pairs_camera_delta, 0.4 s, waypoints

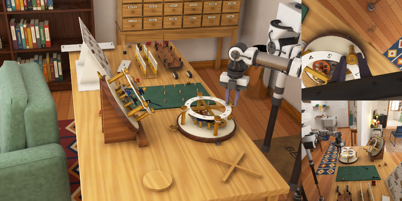R 343 5 1558, -1 88 47, 90 21 -37, 26. Base. Camera 848, 2 -88 -48

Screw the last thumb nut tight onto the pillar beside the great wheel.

position x=-1 y=+0 z=+1 grip=+15 | base forward=+0 left=+0 turn_left=+0.0
